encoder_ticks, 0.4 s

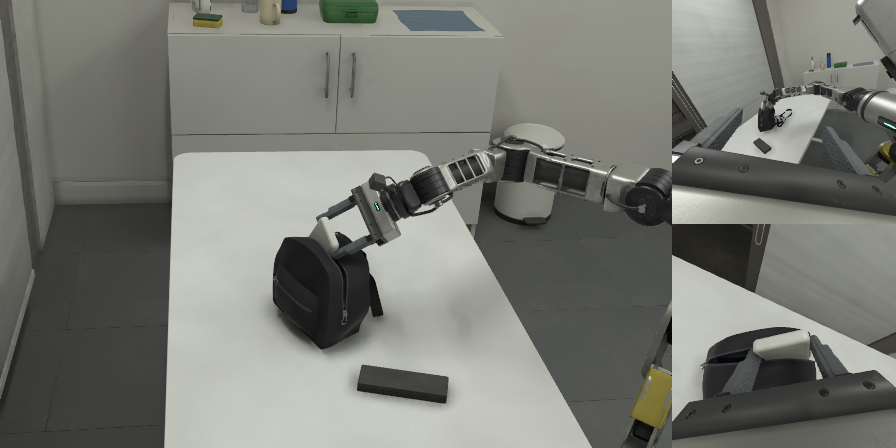R joints -5 88 12 90 -140 60 -162, 471 -678 186, 56 -64 -52, -36 -75 55, 68. L joints 80 32 -33 83 -42 78 -64, 428 67 437, -22 -97 -7, -87 23 -43, 110. Torso joints 265. Camera 1678 181 1008, -72 -51 -47, -60 80 5
1993,3048,2184,3068,460,2730,210,68,2959,2415,1669,2992,1571,2931,1323,110,265

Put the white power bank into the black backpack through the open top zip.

1728,3227,2154,3028,417,2625,500,57,2959,2415,1669,2992,1571,2931,1323,110,265
